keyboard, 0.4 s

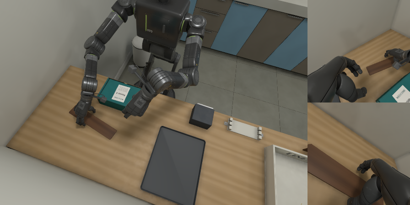R -325 888 379, 0 100 0, -52 0 -86, 78, tips 15 2 125, 24 94 126, 7 94 125, -10 40 66, -21 39 59. L -67 655 339, -26 90 35, 51 -18 84, 36, tips 15 -21 125, 23 -73 125, 6 -72 125, -10 -40 66, -21 -39 60. Base. Camera 1772, 6 87 48, 100 -7 0

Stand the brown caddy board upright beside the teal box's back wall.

R> f10 thumb 0 -2 -1 index 0 -2 0 middle -1 0 0 ring 0 0 1 L> x1
